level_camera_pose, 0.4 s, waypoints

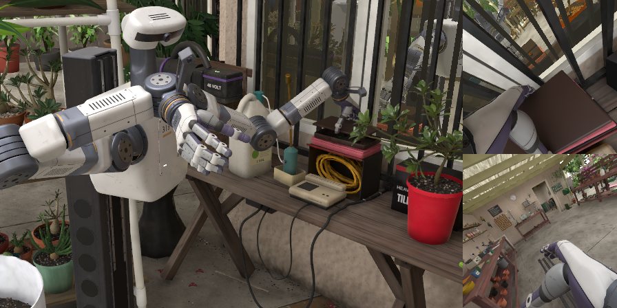R 11 350 964, 88 35 -31, -31 -7 -95, 96, tips 15 -12 123, 21 106 124, 4 106 125, -13 107 122, -28 104 102. L 435 657 2017, -5 100 0, -68 -4 -74, 96, tips 15 22 117, 21 -119 116, 4 -116 119, -13 -117 116, -28 -110 98. Base. Camera 897, 1 35 94, 100 -2 0
R503587491588535469469493405096t500500500i500500500m500500500r500500500l500500500 L609664754495600500432496426096t500500500i500500500m500500500r500500500l500500500 B500500500

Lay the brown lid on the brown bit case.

L609666754495600501434497425096t500496501i500504501m500501500r500504502
